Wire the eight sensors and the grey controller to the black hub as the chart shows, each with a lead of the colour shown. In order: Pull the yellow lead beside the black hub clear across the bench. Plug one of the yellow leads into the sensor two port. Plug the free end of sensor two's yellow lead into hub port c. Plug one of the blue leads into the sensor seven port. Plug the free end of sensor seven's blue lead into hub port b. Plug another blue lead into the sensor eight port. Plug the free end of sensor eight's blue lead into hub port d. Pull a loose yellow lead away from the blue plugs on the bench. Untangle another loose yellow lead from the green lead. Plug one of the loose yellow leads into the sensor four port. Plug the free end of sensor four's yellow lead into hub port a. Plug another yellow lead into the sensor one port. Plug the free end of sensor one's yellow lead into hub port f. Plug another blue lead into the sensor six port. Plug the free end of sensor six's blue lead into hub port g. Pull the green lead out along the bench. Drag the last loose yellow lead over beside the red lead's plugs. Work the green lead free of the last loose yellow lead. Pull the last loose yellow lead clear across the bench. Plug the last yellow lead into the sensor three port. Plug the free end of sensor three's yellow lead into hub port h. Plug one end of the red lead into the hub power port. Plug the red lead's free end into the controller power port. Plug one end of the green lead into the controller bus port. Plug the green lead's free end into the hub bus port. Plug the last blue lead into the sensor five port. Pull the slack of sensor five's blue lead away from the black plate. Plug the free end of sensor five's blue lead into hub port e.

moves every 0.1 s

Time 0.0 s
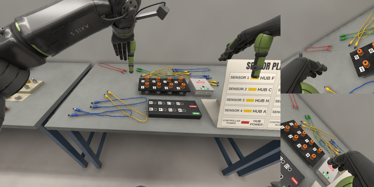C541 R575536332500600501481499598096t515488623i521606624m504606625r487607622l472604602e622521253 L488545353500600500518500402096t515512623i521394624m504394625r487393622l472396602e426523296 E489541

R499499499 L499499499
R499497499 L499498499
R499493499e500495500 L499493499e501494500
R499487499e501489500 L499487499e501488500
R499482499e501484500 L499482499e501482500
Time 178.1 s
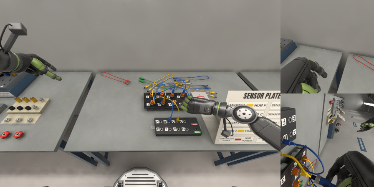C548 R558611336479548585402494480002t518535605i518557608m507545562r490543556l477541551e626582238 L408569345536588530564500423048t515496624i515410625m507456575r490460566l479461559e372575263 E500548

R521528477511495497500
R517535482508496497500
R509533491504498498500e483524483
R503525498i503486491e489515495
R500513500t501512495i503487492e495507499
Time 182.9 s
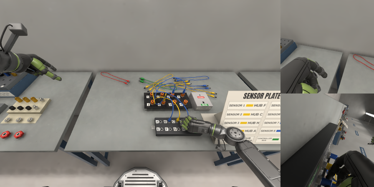C548 R565641330477540588403500475001t516536605i521557609m507545563r490543556l478541551e611604224 L408569345536588530564500423048t515496624i515410625m507456575r490460566l479461559e372575263 E500548

Rt499498500i497501500
Rt499496501i495503499
R502501499t500493501i498507498m500499503r500499502l500500501
Rt501493502i499507498m500499506r501497503l501498505e502497501
Rt502498500m500500506r500498506l501499504
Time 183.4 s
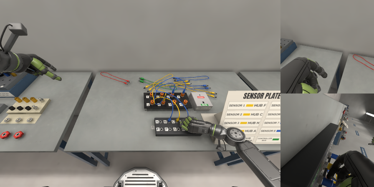C548 R565642329477541588403500475012t516528606i518565608m507544566r490541557l478541552e611603224 L408569345536588530564500423048t515496624i515410625m507456575r490460566l479461559e372575263 E500548

Ri500501500m499500506r500499504l501499506
R500497498i500499500m499500505 Lt501498499i500504496
R503490489r500500502l501499503 Lt502492493i501512483
R506481479i500499500m500500502r500500502 Lt501488483i501511483
R507467476r500500502l500500501 Li501509489
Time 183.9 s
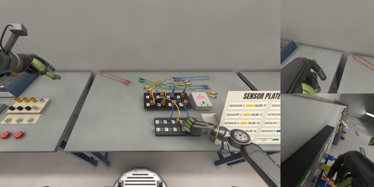C548 R566638325477541588403500475011t517529606i517566607m506544573r490540563l479539559e613599219 L408569345536588530564500423033t517487616i516422610m507456575r490460566l479461559e372575262 E500548

R505455481r500500502l500500501e516469482 Lt500492490i501509497
R502449491497500501500r500500502e520466494 Lt500491497i501512500
R498450502494501502500i500499500r500500502e522466508 Lt501488499i501511500
R493459515489502503500e525463528 Li501505500
R489470524486502504500e525460544 Lt501494500i501503500
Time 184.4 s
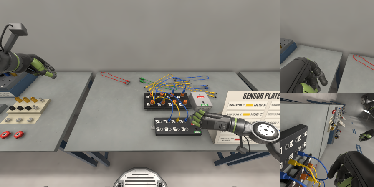C548 R566613323477548585403495476011t517529606i517565608m506544574r490540566l478539560e625580221 L408569345536588530564500423011t517473606i518436608m507456575r490460566l479461559e372575263 E500548

R491482522488502504500e518465540 Li500501500
R494491515491502503500 Lt499504500i500504499m500500499r500500499
R495493511493502503500e506478524 Lt500501500i499500500r499500500
R496493510493502502500e504481522 Li500501499
R496494511493501502500e501493519 Lt501497500i500499500m500500501
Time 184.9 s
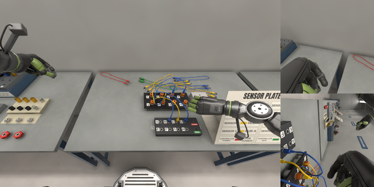C548 R562607332477562575403486482011t517529606i517565608m506544574r490540566l478539560e631565238 L408569345536588530564500423009t517471607i518438607m507456574r490460566l479461559e372575263 E500548

R495493514492501502500e498510517 Lt500499499i500501499m499500500
R494491517491502503500e494522519 Lt500498500i500499501
R493490517490503503500e491527521
R492488518488504503500e489526525
R491487519485506503500e488520531
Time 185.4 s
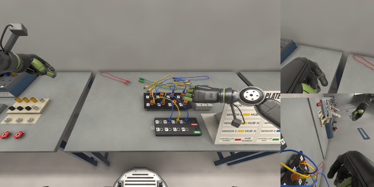C548 R559604341476574563403477490011t517529606i517565608m506544574r490540566l478539560e627575249 L408569345536588530564500423007t518469607i518437608m506456574r490460566l479461559e372575262 E500548

R493485517484508503500
R495486512484509502500
R497486506485510502500
R498487503486511501500
R499488501486512501500
